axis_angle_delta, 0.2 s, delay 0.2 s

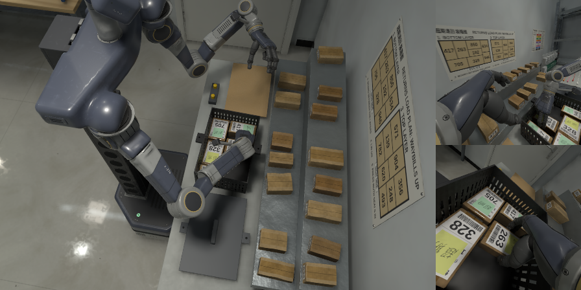R 421 30 46, -2 0 -100, 0 100 0, 62, tips 15 9 124, 24 86 126, 6 86 126, -10 43 56, -22 42 51. L 456 242 312, 0 -71 -71, -80 42 -42, 83, tips 15 2 124, 24 -95 126, 6 -96 126, -10 -40 66, -21 -39 60. Base. Camera 448 -649 1312, -8 47 -88, 98 18 0

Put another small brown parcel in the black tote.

right position: 0.0 0.0 0.0; gripper: 7.1; thumb: 0.0 -0.5 0.0; index: 0.0 0.5 0.0; middle: 0.0 0.5 0.0; ring: 0.0 0.0 0.0; little: 0.1 -0.1 0.0
left position: 0.0 0.0 0.0; gripper: 8.3; thumb: 0.0 0.0 0.0; index: 0.0 0.0 0.0; middle: 0.0 0.0 0.0; ring: 0.0 0.0 0.0; little: 0.1 0.0 -0.1
base: 0.0 0.0 0.0
